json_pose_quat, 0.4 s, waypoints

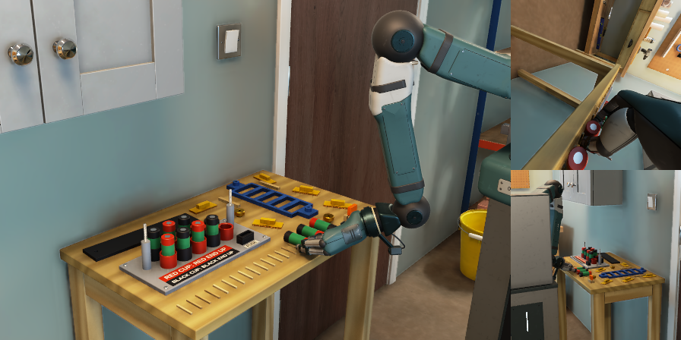R 327 -380 15, -2 -92 -40, 100 0 -6, 13, tips 15 26 124, 15 65 126, 7 44 74. Base. Camera 1281 301 628, -70 -62 -35, -66 75 2
{"arm": {"position": [0.327, -0.380, 0.015], "rotation": [0.370, 0.579, 0.604, -0.404], "gripper": 0.013, "thumb": [0.015, 0.026, 0.124], "index": [0.015, 0.065, 0.126], "middle": [0.007, 0.044, 0.074]}, "base": [0.000, 0.000, 0.000]}

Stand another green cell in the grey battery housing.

{"arm": {"position": [0.327, -0.381, 0.024], "rotation": [0.366, 0.585, 0.603, -0.400], "gripper": 0.000, "thumb": [0.016, 0.041, 0.120], "index": [0.017, 0.052, 0.121], "middle": [0.007, 0.044, 0.071]}}
